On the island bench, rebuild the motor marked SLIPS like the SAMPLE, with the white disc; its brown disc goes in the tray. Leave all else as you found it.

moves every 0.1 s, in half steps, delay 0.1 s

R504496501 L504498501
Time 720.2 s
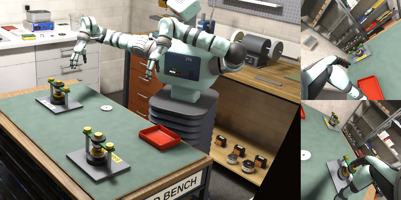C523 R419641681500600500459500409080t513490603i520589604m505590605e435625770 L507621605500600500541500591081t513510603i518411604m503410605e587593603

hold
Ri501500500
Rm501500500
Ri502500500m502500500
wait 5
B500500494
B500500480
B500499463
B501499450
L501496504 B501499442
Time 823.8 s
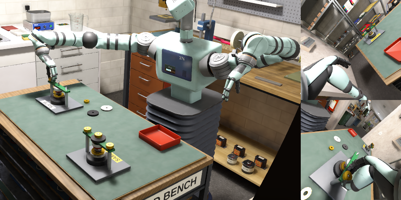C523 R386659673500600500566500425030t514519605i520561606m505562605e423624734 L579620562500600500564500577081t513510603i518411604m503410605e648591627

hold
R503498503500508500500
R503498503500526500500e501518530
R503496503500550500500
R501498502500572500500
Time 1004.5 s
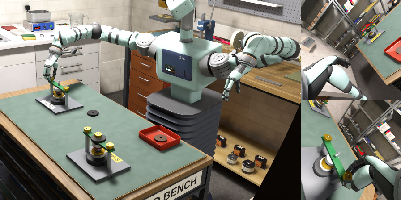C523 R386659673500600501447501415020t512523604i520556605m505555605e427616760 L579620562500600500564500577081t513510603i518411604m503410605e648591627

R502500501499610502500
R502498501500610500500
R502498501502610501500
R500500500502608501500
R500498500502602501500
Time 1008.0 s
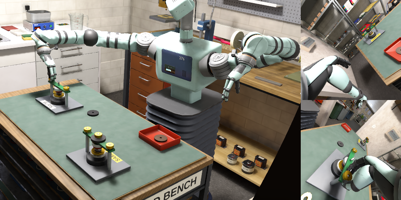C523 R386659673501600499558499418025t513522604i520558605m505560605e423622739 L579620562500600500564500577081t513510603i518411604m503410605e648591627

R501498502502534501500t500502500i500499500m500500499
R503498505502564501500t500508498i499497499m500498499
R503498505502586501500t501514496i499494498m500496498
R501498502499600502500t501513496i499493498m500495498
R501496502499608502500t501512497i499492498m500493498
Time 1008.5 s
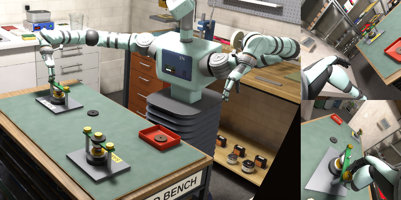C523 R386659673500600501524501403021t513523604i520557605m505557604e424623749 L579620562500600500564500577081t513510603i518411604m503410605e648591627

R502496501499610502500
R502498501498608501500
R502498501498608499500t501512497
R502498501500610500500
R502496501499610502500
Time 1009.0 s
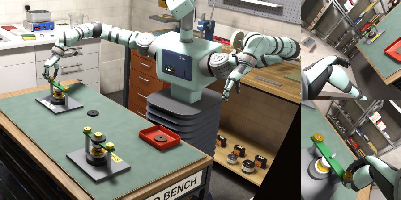C523 R386659673501600501430501429020t513524604i520556605m506557604e427615759 L579620562500600500564500577081t513510603i518411604m503410605e648591627

R502496501499610502500
R502498501501610502500
R502498501502608501500
R502496501502600501500e497480405
R501496502502590501500t501509498i499495499m499495499
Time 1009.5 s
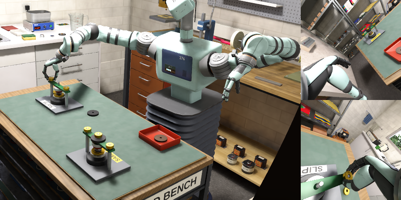C523 R386659672501600499403501525020t513524604i520556605m506557604e424614741 L579621562500600500564500577081t513510603i518411604m503410605e648591627

R501496502502570501500t500503500i500499500m500499500
R502496501502548501500t500499500i500501500m500501500e512462447
R501496502502526501500t500499500i500501500m500502500
Rt500498500i500502500m500502500
Rt500498500i500502500m500502500
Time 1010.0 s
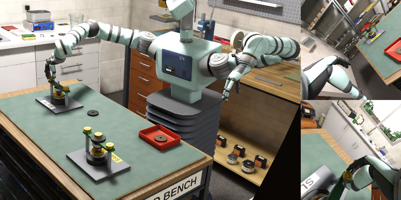C523 R386659672500600500433500574023t512522604i520557605m505558605e426606726 L579621562500600500564500577081t513510603i518411604m503410605e648591627

Rt500495500i500505500m500504500
Rt500495500m500503500
hold
hold
R502498501500480500500
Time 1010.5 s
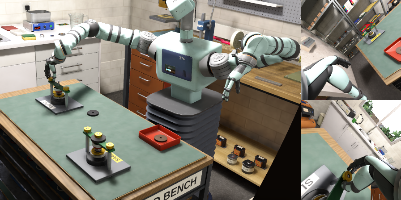C523 R386659672500600500433500574033t512517604i520562605m505562605e426606725 L579620562500600500564500577081t513510603i518411604m503410605e648591627

R501498502500458500500
R501498504500436500500
R501496504498418499500
R501496504498404499500
R501498504498394499500
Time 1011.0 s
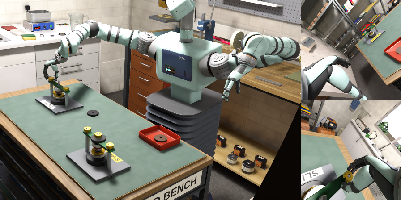C523 R387659672500600500404500527034t512516604i520563605m505563605e424610742 L579620562500600500564500577081t513510603i518411604m503410605e648591627

R501498504498390499500
R501496504498390499500
R499496502498392499500
R499498502498392499500
R499498504498390499500
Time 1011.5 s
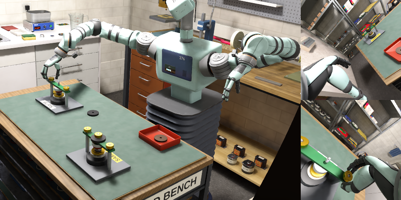C523 R387659673500600501421501439034t512516604i520563605m505563605e427612758 L579620562500600500564500577081t513510603i518411604m503410605e648591627

R497498503498392499500e496518486
R498498501499392498500
R500496500499392498500t500502500i500498500m500498500
R501498498498398499500t501505500i499498500m500499500
R501496498498408501500t500503500m500498500
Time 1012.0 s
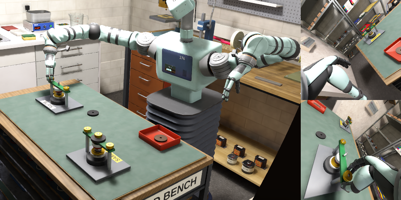C523 R386659673500600501512501401033t512517604i520563605m505562605e425618753 L579620562500600500564500577081t513510603i518411604m503410605e648591627

R502496501500426500500t500505500i500495500m500496500e491526412
R503498503502450501500t500504500i500495500m500496500e496526430
R503498503502492501500i500495500m500496500
R503498503502532501500t500501500i500499500m499500500
R503498505502562501500t501505498i500498499m500499499
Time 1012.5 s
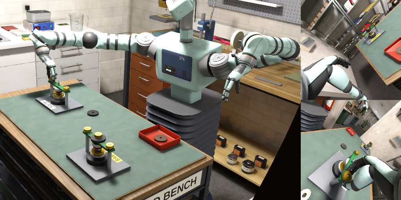C523 R386659672501600499561499421023t513522605i520558606m505558605e423625737 L579621561500600500564500577081t513510603i518411604m503410605e648591627

R501498504502584501500t501510498i499496499m500497499
R501496502500598500500t502512496i499494498m500495498
R504496501499606502500t502512497i499493498m500494498
R504498501499610502500
R504496501498610501500t502512497i499492498m500494498
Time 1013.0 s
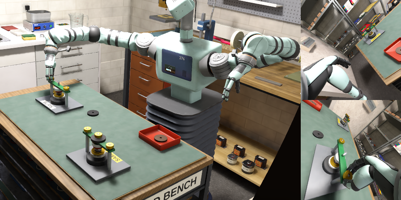C523 R386659673500600501486501401020t513524604i520557605m505557604e426619757 L579620562500600500564500577081t513510603i518411604m503410605e648591627

R502496499498608501500
R502496499498610499500
R502496501498612501500
R502496499499610502500
R501496498501610502500
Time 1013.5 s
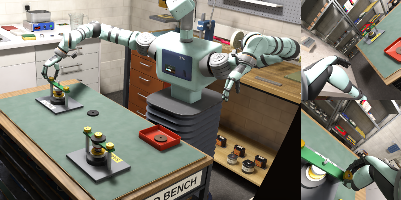C523 R387659673501600500408501462020t512524604i520557605m505557604e426614755 L579620562500600500564500577081t513510603i518411604m503410605e648591627

R500496500501610502500
R500496500501602502500e497480407
R500496500501592502500t502510497i499494499m500496499
R500496500501574502500t501503500i500498500m500499500
R500496500502552501500t500499500i500501500m500501500e511466443
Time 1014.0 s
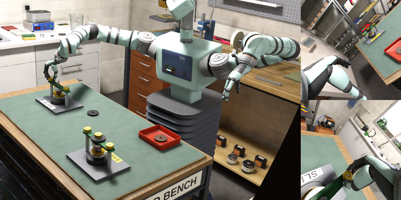C523 R387659672500600499416501555020t512524604i520557605m505556604e424611733 L579621562500600500564500577081t513510603i518411604m503410605e648591627

R499496502502528501500t500499500i500501500m500501500
Rt500498500i500502500m500502500
R499496502500502500500t501498500i500503500m500502500
Rt501494500i500505500m500505500
Ri500503500m500504500
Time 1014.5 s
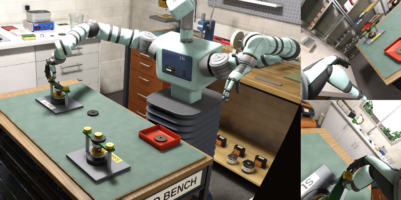C523 R386659672500600500432500574025t512521604i521559605m505559605e426607726 L579621562500600500564500577081t513510603i518411604m503410605e648591627

hold
R501496502499494502500
R501498502499478502500
R503498503500456500500
R501498504500432500500
